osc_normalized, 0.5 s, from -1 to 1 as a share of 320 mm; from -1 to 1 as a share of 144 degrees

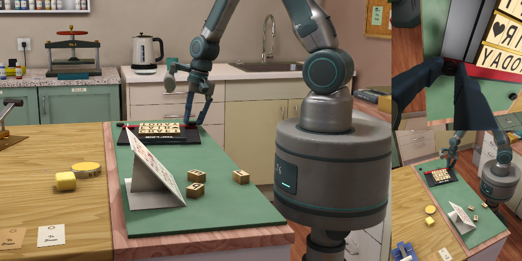R 364 -322 48, 21 -5 -98, 94 -25 22, 26. Base. Camera 817 1267 429, -28 -93 -24, -96 29 0

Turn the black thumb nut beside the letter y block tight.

[-0.007, -0.011, 0.000, 0.000, 0.000, -0.125, 0.64, 0.000, 0.000, 0.000]
